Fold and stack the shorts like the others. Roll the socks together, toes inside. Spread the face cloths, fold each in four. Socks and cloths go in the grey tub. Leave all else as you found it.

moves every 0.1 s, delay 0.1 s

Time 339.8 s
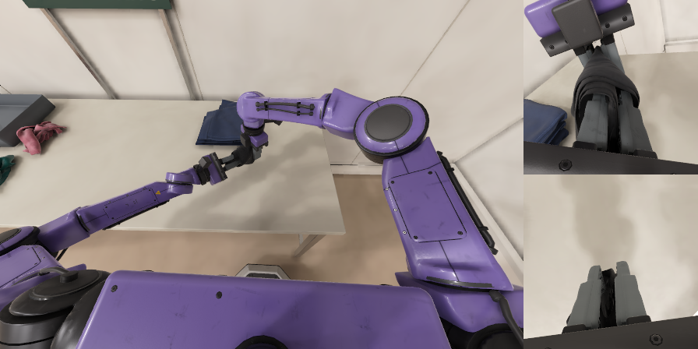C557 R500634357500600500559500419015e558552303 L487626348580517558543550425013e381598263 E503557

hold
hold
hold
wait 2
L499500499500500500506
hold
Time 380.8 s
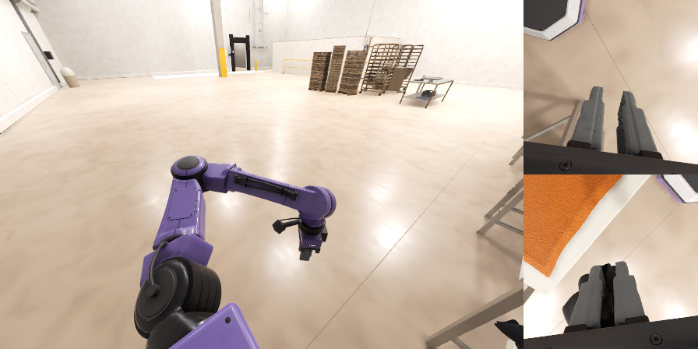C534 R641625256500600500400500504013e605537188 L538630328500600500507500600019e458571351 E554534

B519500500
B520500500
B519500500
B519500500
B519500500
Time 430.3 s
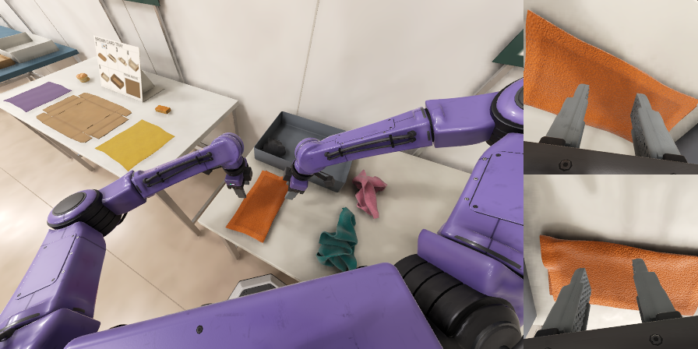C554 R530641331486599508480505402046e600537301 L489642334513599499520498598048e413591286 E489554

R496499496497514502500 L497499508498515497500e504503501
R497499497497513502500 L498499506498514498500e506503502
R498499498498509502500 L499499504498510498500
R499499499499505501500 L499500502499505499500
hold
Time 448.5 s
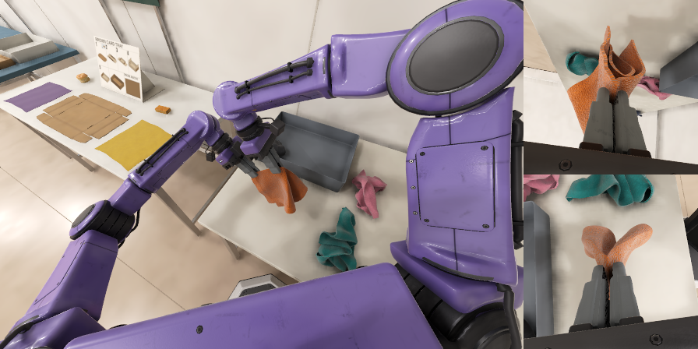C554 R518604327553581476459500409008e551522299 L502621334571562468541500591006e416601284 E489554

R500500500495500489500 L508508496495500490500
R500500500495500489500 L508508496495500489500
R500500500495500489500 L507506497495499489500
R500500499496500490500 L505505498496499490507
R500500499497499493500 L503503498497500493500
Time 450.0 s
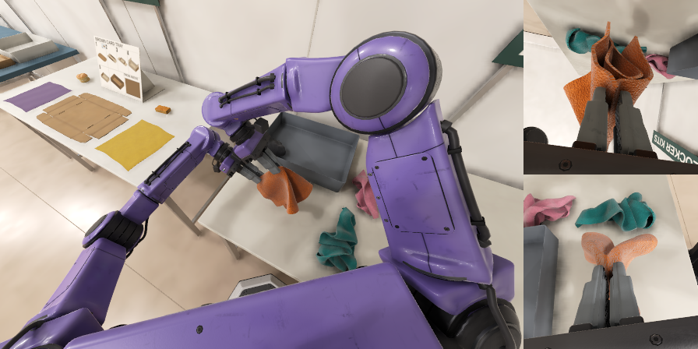C554 R518604327567568470459500409008e540527299 L505624333581546463541500591013e418608281 E489554

hold
hold
hold
L500500500
hold
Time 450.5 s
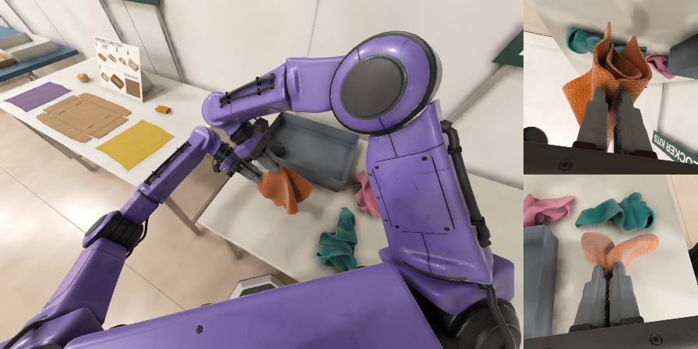C554 R518604327567568470459500409008e540527298 L505624333581546463541500591013e418608281 E489554

hold
hold
hold
hold
hold
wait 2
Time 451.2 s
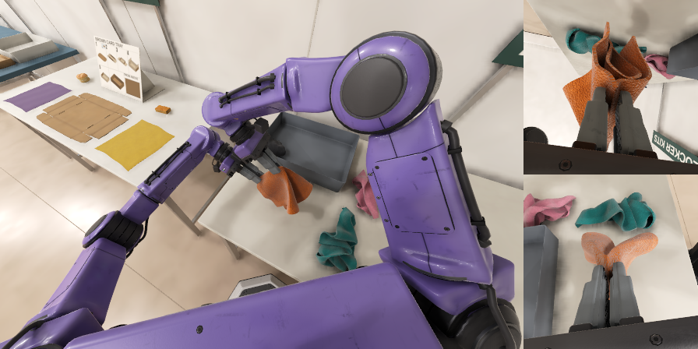C554 R518604327567568470459500409008e540527298 L505624333581546463541500591013e418608281 E489554

hold
hold
hold
hold
hold
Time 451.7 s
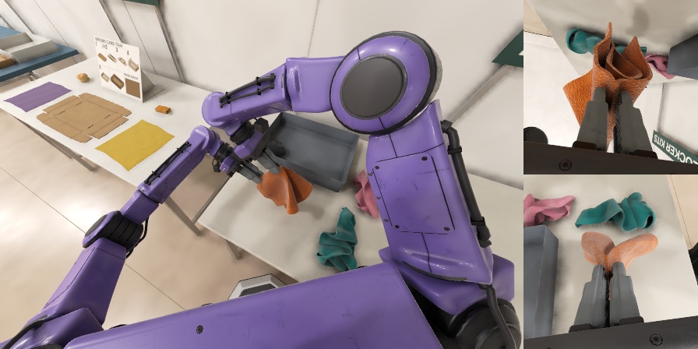C554 R518604327567568470459500409008e540527298 L505624333581546463541500591013e418608281 E489554

hold
hold
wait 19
L500500500500500500512
hold
hold
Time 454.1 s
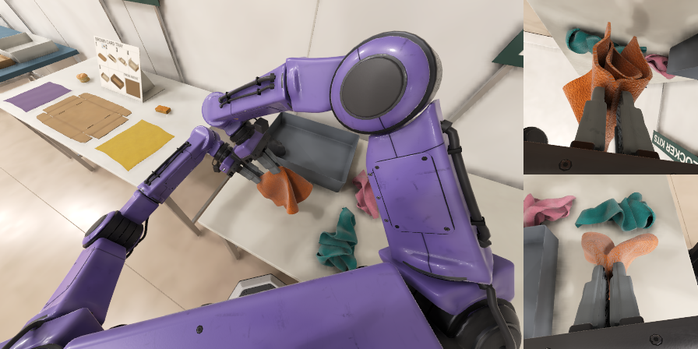C554 R518604327567568470459500409008e540527298 L505624333581546463541500591025e418608281 E489554

hold
L500499500500500500513
hold
L500500500500500500513
Le502504499
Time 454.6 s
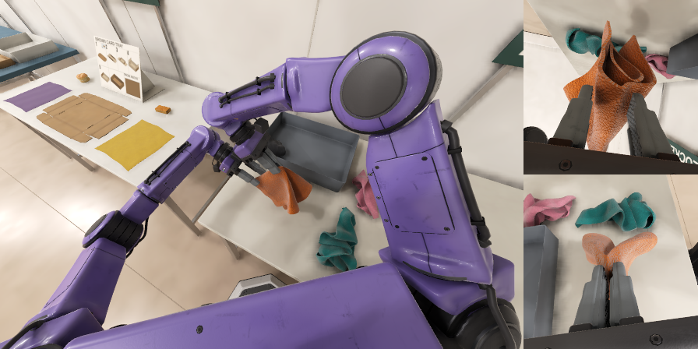C554 R518604327567568470459500409008e540527298 L505624333581546463541500591051e418608281 E489554

L500500500500500500513
hold
hold
hold
hold
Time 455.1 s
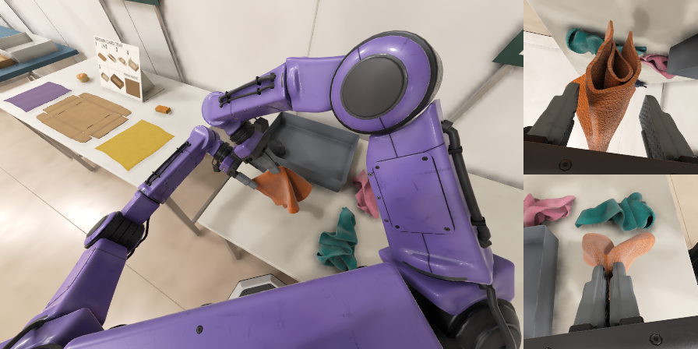C554 R518604327567568470459500409008e540527298 L505624333581546463541500591064e418608281 E489554

hold
hold
hold
hold
hold
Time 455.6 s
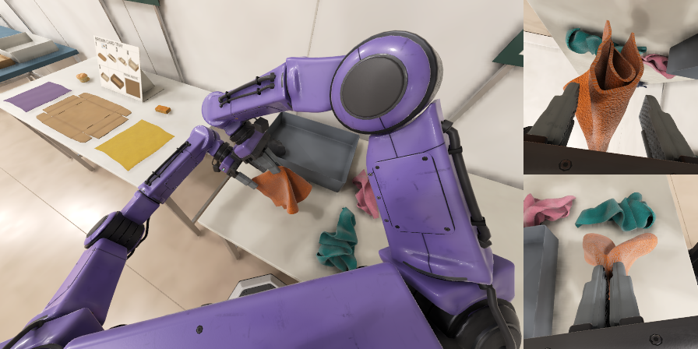C554 R518604327567568470459500409008e540527298 L505624333581546463541500591064e418608281 E489554

hold
hold
hold
hold
hold
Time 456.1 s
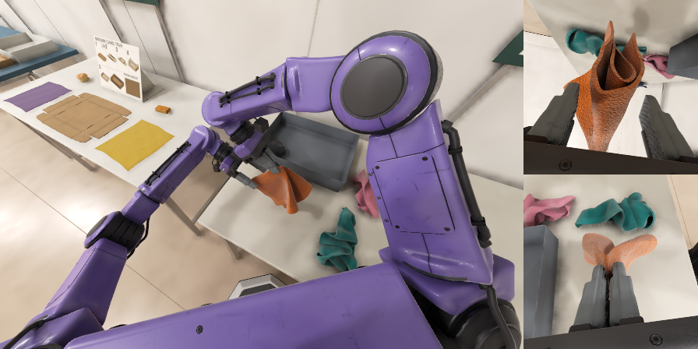C554 R518604327567568470459500409008e540527298 L505624333581546463541500591064e418608281 E489554

hold
hold
hold
hold
hold
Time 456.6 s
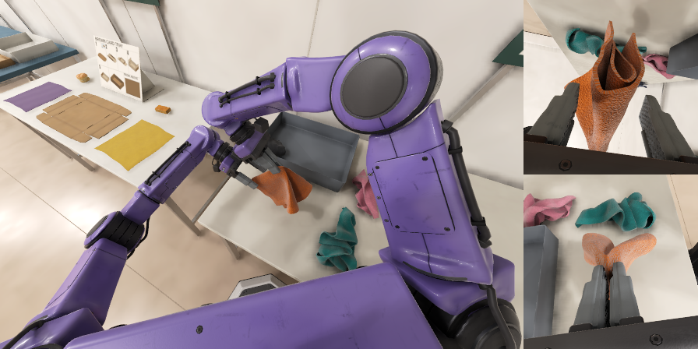C554 R518604327567568470459500409008e540527298 L505624333581546463541500591064e418608281 E489554

R500499502499497498500 L501500500499496498500
R500499504499493496500 L501501500499493496500
R500499506499490495500 L501501501499490495500
R500499507499489494500 L501502501499489494500
R500499508498489494500 L502501503498488494500
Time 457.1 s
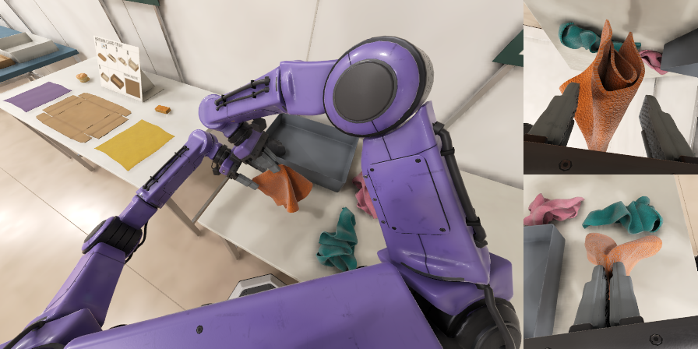C554 R518603329573564477469501405008e537528298 L506624333587541472531499595064e416611278 E489554

R501499509498489494500 L504502503498488494500
R501499510498488495500 L505502503498489494500e489507488
R501499510499488495500 L505502503499489494500
R501499509499488494500 L504502503499489494500
R501499508499489493500e494506502 L505502503499489494500
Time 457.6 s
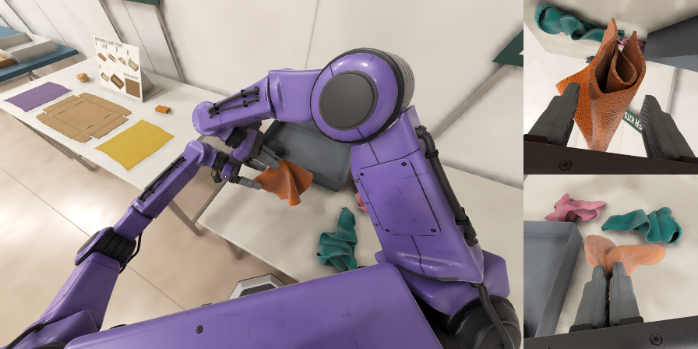C554 R518603333581557488485500401007e534530298 L507625335594532486515499599064e412615272 E489554

R501499508499489492500 L506502504499489492500
R501499509500490491500 L507502505499489491500e498512487
R501499509500490490500 L509502506500490490500e498510488
R501499510500490489500 L510502506500490490500e501511489
R501499509500489489500 L511502506501490489500e505514488
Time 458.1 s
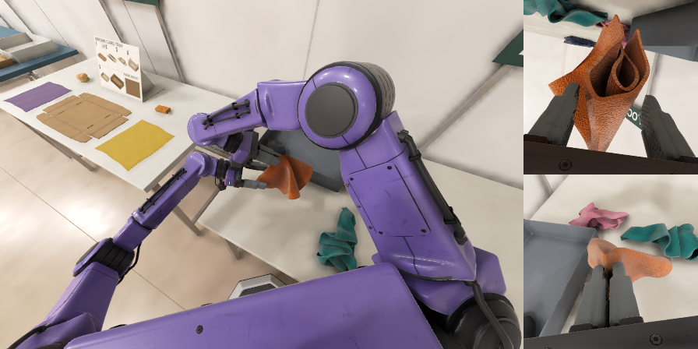C554 R518603336588547498498501400007e530533298 L510626337598521498502499600064e411620267 E489554

R501499509501489489500e493508501 L512502506500490489500e508517486
R502499508501489490500e495507502 L511502506501490489500
R501499507501490490500e497508504 L511501506500490489500e508515487
R501499506500490490500e496507502 L509502505500490490500e504512487
R500499504500490490500e497507503 L507501504500490490500e504511487
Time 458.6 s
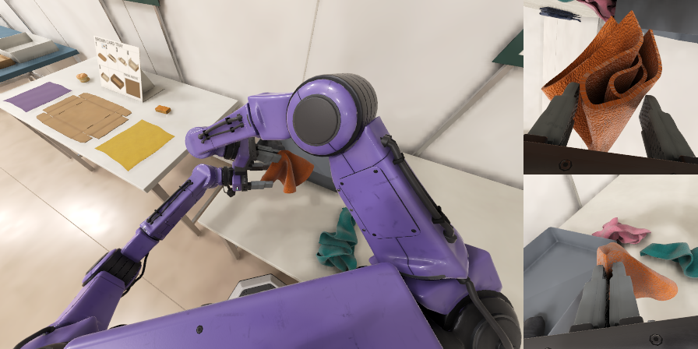C554 R519603340593534512512501401007e528536299 L515627339599506512488499599064e414626262 E489554

R500500502500493492500 L504501502500493493500
hold
hold
hold
hold
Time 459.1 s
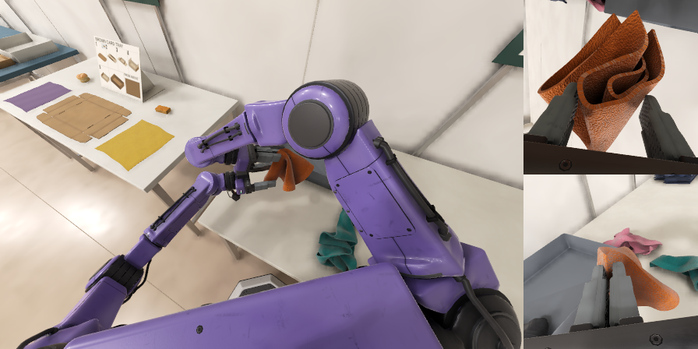C554 R519603340595527518518500402007e527538299 L516627340598500518482500598064e415628260 E489554

hold
hold
hold
L500500500500499500492
hold
hold
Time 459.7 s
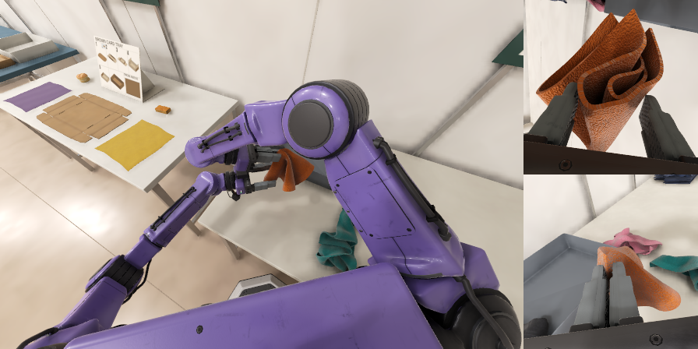C554 R519603340595527518518500402007e527538299 L516627340598500519481500598056e415629260 E489554

hold
L500500500500500500490
L500500500500500500490
L500500500500501500492
L500500501
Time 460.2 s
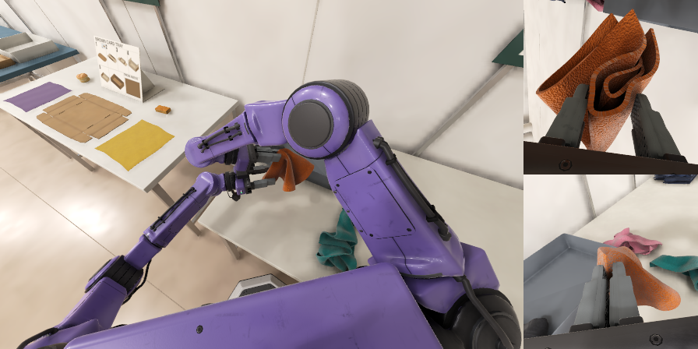C554 R519603340595527518518500402007e527538299 L516627340598500519481500598038e415629260 E489554

hold
hold
hold
L500499500500500500492
hold
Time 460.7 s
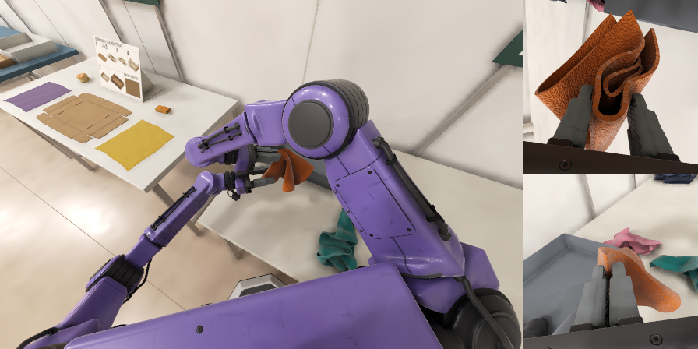C554 R519603340595527518518500402007e527538299 L516627340598500518482500598030e415628260 E489554

L500499500500499500492
L500500501
hold
hold
hold
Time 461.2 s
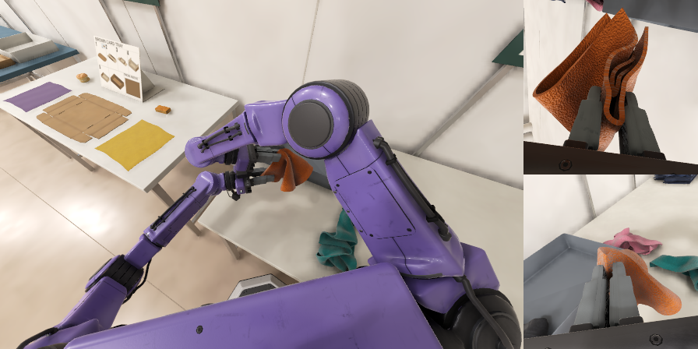C554 R519603340595527518518500402007e527538299 L516627340598500519481500598022e415628260 E489554

L500500500500500500492
hold
L500500500500500500492
L500500501500500500492
L500500501500500500495
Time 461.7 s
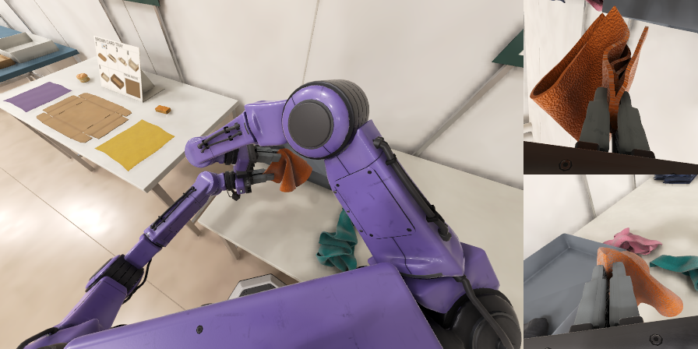C554 R519603340595527518518500402007e527538299 L516627341598500519481500598010e415628260 E489554

L500500501500500500495
L500500500500500500495
hold
hold
hold
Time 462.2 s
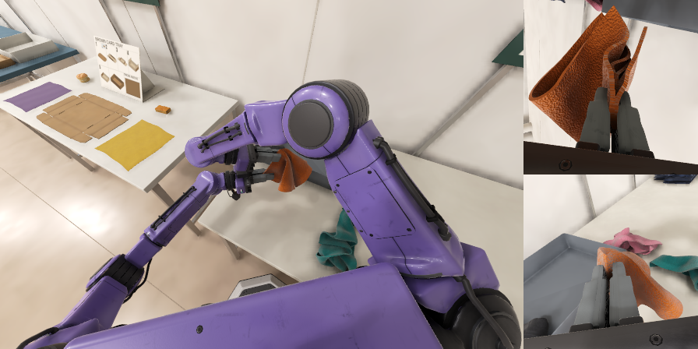C554 R519603340595527518518500402007e527538299 L516627341598500519481500598010e415628260 E489554

hold
hold
hold
hold
hold
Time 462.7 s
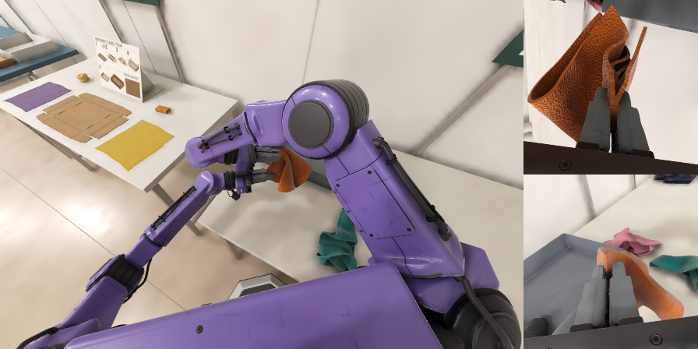C554 R519603340595527518518500402007e527538299 L516627341598500519481500598010e415628260 E489554

hold
hold
hold
hold
hold
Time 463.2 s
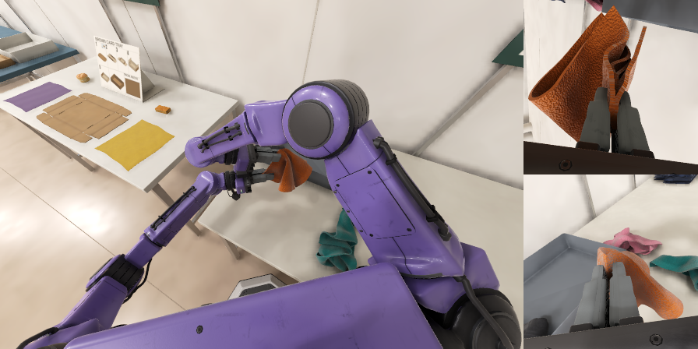C554 R519603340595527518518500402007e527538299 L516627341598500519481500598010e415628260 E489554

hold
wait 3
R499499501499499505500 L497499500500500503500
R497499501498499509500 L494499500499500507500
R496499502498500513500 L490498500499500510500
R495500502497500514500 L488498500498500511500
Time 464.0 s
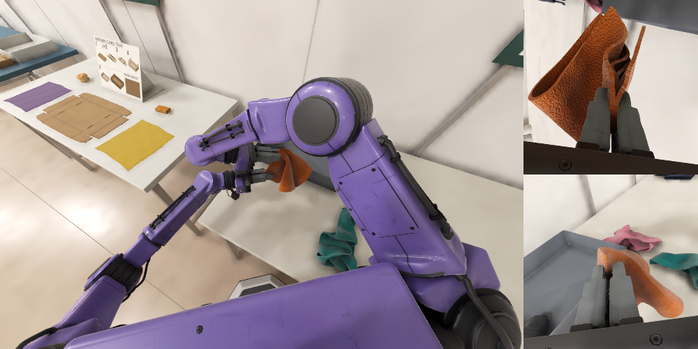C554 R518603341593533518519500402007e530537301 L515627341598504519481500598010e412626261 E489554

R494500503497500514500 L486497500498500510500
R492500503497500514500 L484497500498500510500
R492500503497500514500 L483497501498500510500
R491500503498500515500e519497507 L482497501498500511500
R491500503497499515500 L482497501498500511500
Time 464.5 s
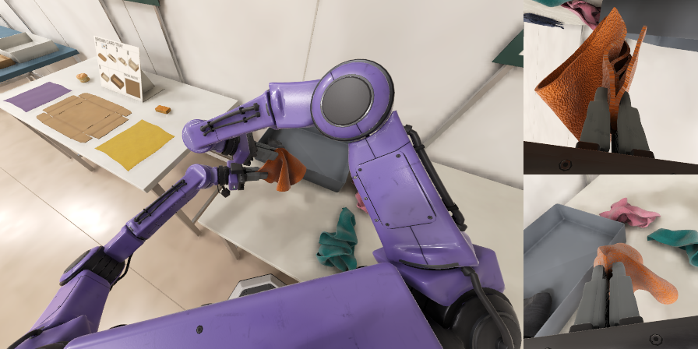C554 R515603342584552516519500402007e539535305 L508626341596519519481500598010e404617264 E489554

R491500504498499515500 L481496500498500511500e484481503
R491499504497499514500 L480496501498500511500
R490500504497500514500 L481495501498500511500
R490499504497500514500 L481496501498500511500
R490500504497500515500 L482496501498500510500
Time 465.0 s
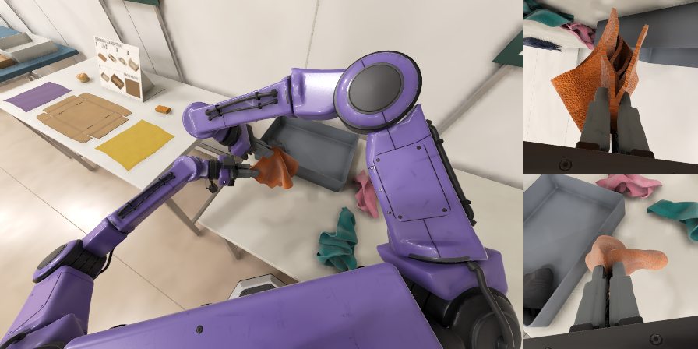C554 R511603343571569514519500402007e546536308 L500624341592534518480500598010e398609265 E489554

R491500504497500515500 L483496501498500510500
R492500503497500515500 L483495502498500511500
R492500503498500514500 L483494502497500511500
R491500503498499514500 L483494502497500512500
R490500504497499514500e519510508 L482493502497500512500e494482505
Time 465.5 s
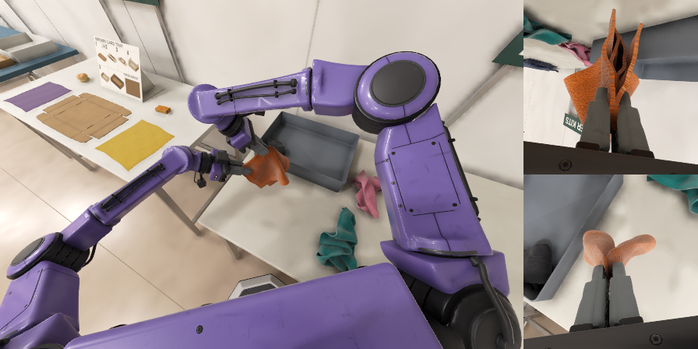C554 R508603345556582511519500402007e554538311 L493622342586548517480500598010e394601267 E489554

R490499504497500514500e520511508 L482492502498500512500
R490500504497500515500 L482491502498500512500
R490500504497500515500 L482491503498500511500
R490501504497500515500 L482491502497500512500
R489500504497500514500 L482491502497500512500
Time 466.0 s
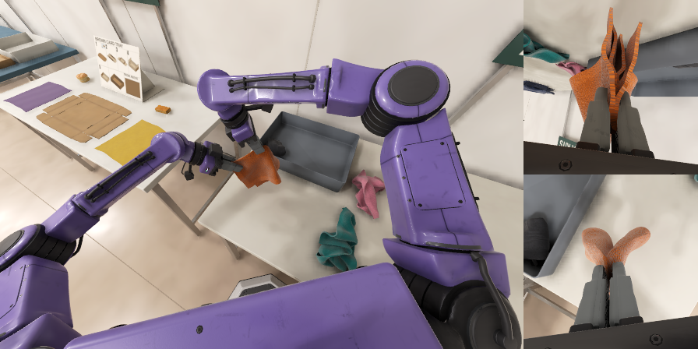C554 R503603346537592507520500402007e562542314 L486619343577562515480500598010e392593269 E489554

R489500504498500514500 L482490502498500512500
R489500504498500514500 L483490503498500512500
R491500504498500515500 L484490503498500511500
R491500503497499515500e518514505 L485491502497500511500
R492500503497500515500e518516505 L486492502497500512500
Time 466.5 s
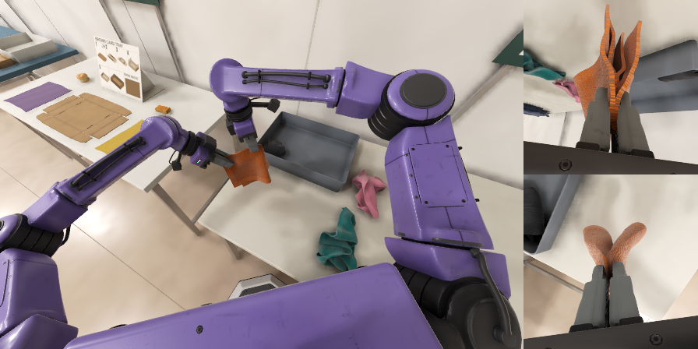C554 R499603348518598504519500402007e568546316 L479615344565575513480500598010e392585271 E489554

R492500503497500514500 L487492502498500512500
R493501503497500514500 L488492502498500512500
R494501502497500514500 L489493501498500512500
R495500502497500515500 L491494501497500512500e507488508
R497500501498500514500 L494496501498500511500
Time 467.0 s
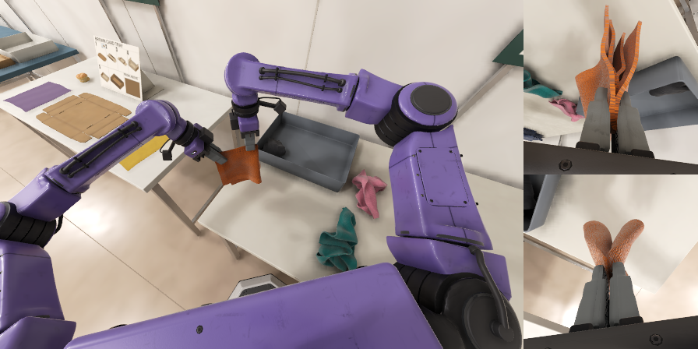C554 R496603349498600499520500402007e575552317 L474612344552585511480500598010e393578274 E489554

R498499501499500510500 L497497501498500508500
hold
R499499500 L499499500
hold
hold
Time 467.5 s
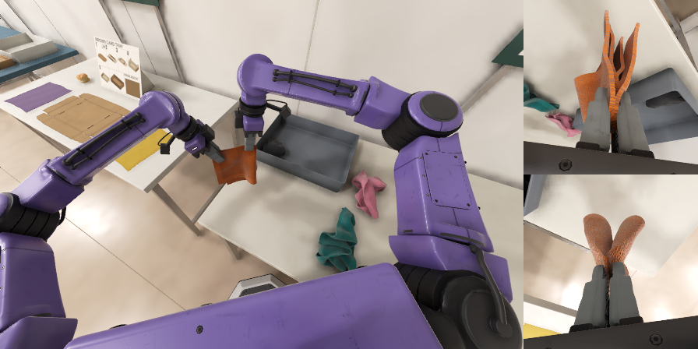C554 R495603349487599498519500402007e579554317 L472611345544589509480500598010e395577276 E489554

hold
hold
hold
hold
hold
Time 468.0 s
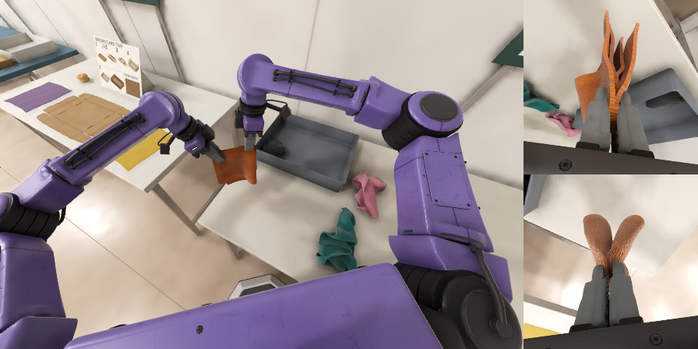C554 R495603349487599498519500402007e579554317 L472611345544589509480500598010e395577276 E489554

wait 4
L500500500500499500510
hold
L500499500500500500504
L499498500
L499498500500500500511
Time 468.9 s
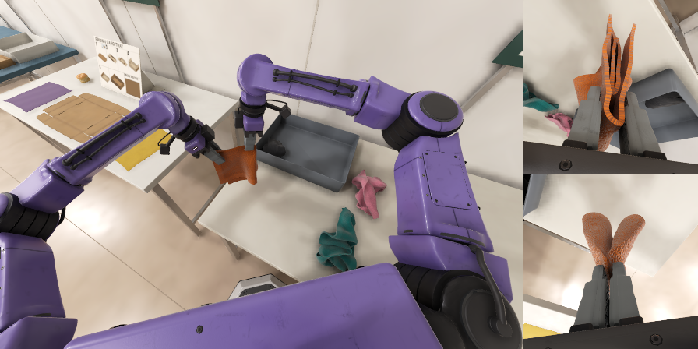C554 R495603349487599498519500402007e579554317 L472611345544589509480500598023e395577276 E489554

L499498500
L498497500
L496496499501500497500
L491494499502500494500
L484492498502500490500
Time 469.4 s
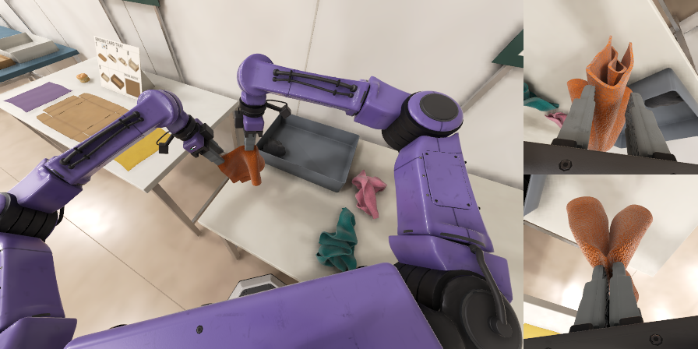C554 R495603349487599498519500402007e579554317 L471610345546588509480500598034e393577275 E489554

L477490497502500489503
L472489495502500488500
R500500500 L472488494502500488500
L476490494502500488500e483511476
L481493494503500488500
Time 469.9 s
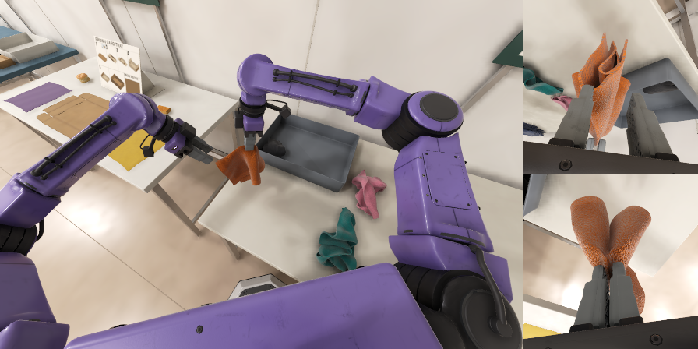C554 R495603349487599498519500402007e579554317 L462606343559580512480500598037e386579265 E489554

L487499494503500487500
L492503494503500486500
L495509494502500486500
L496513495502500486500
L496518495503500486500
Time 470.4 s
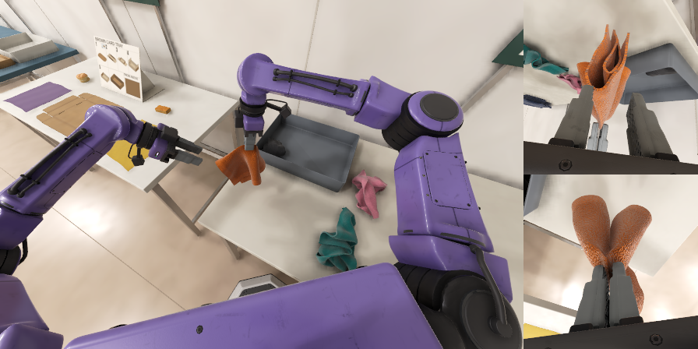C554 R495603349487599498519500402007e579554317 L457606341573567515479500598037e381585257 E489554

L497521495503500486500
L497525495503500486500
L497527495503500486500
L497528496503500486500e501523486
L498528496503500486500
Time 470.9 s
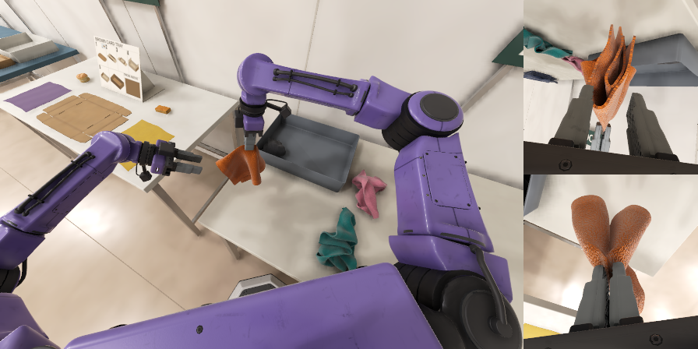C554 R495603349487599498519500402007e579554317 L456616339585550518480500598037e380593250 E489554

L498527497503500486500
L498526497503500486500
L499525498503500486500
L499523498502500485500
L499519499502500485500
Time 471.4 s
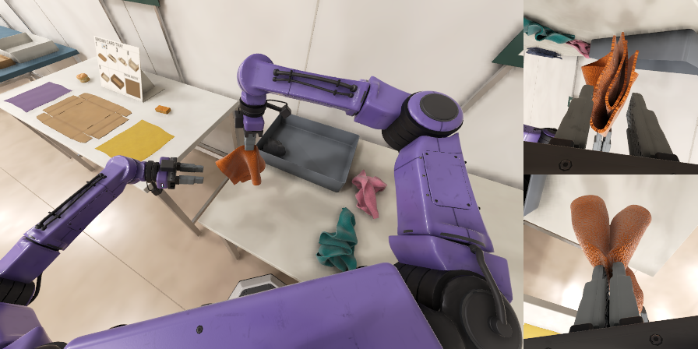C554 R495603349487599498519500402007e579554317 L455627338593532519480500598037e382602246 E489554

L500515499502500487500
L500509499502500491500
hold
hold
hold
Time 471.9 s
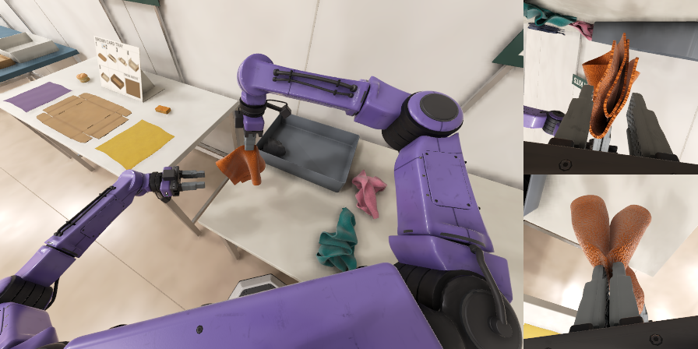C554 R495603349487599498519500402007e579554317 L455632337596517520480500598037e384607246 E489554

hold
hold
hold
R500496500 L504498501501500496497
R500491500 L509497502502500492500
R500486500 L515496503502500489500
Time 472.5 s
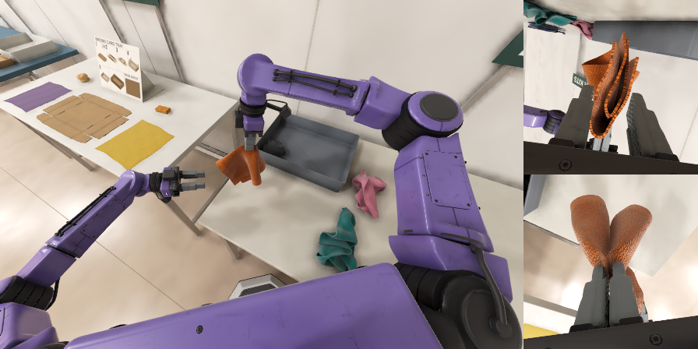C554 R495603349487599498519500402007e579554317 L455631338597515520480500598034e385608246 E489554

R500482500 L519495503502500488500
R500480499e498494498 L522494504502500488500e509511507
R500478499 L524493504502500488497e509509508
R500477499 L524493504503500488500e511510510
R500477500 L524493504503500488500
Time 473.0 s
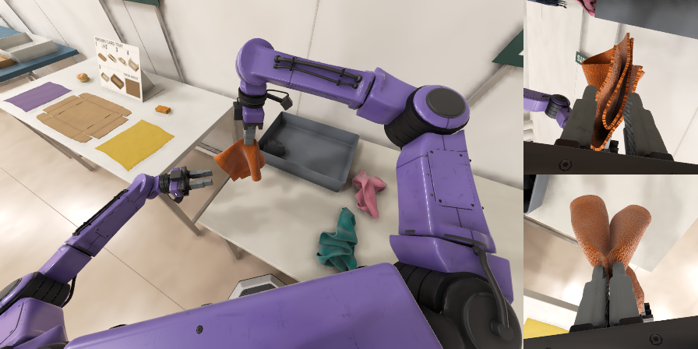C554 R495595349487599498519500402007e578550316 L463629339598499520480500598031e389612249 E489554

R500478500 L523494504503499488500
R500480500 L521494503502499488497
R500484500 L517495502502499488500
R500488500 L513496502502500489500
R500493500 L507499501502500492500
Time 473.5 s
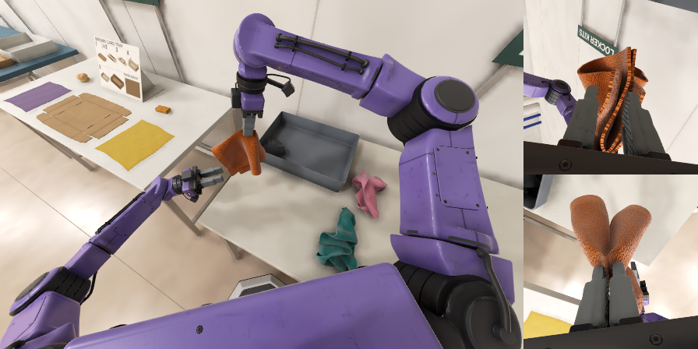C554 R495586349487599498519500402007e577546315 L472626341596480520480500598028e395618252 E489554

L504499501
hold
hold
hold
hold
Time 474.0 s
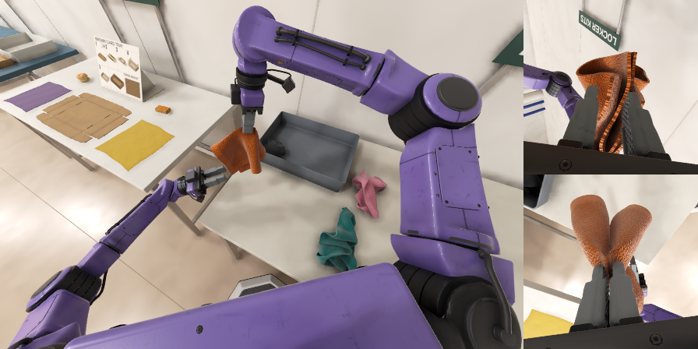C554 R495586349487599498519500402007e577546315 L473626341595476520480500598028e397620252 E489554

hold
R500499500 L505499501
L510498501500500500497
L516496502
L518496503
L519496504
L517497504500500500497
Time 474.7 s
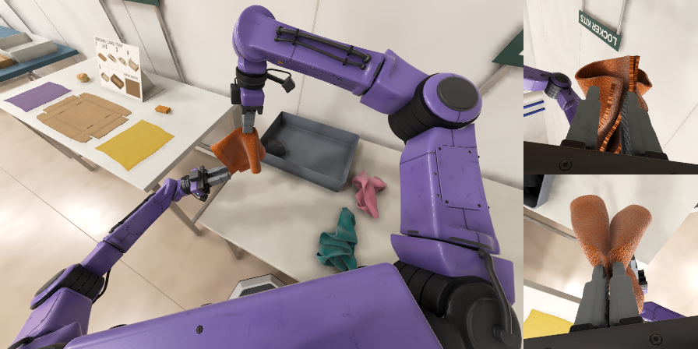C554 R495585349487599498519500402007e576546315 L478625342595476519480500598025e399620254 E489554

L513497503
L509498502
hold
hold
hold
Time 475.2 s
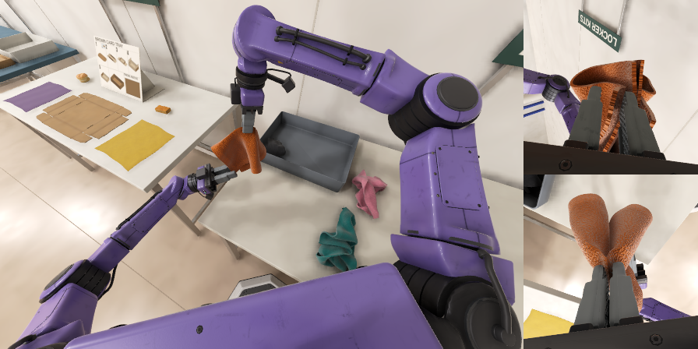C554 R495585349487599498519500402007e576546315 L483624343595476519480500598022e400621256 E489554

L500500499500500500493
hold
hold
L500500500
hold
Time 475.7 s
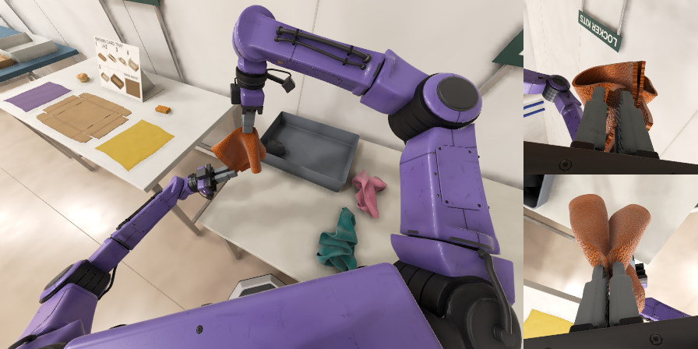C554 R495585349487599498519500402007e576546315 L483624343595476519480500598015e400621255 E489554

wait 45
L500500500500500500493
hold
hold
hold
hold
hold
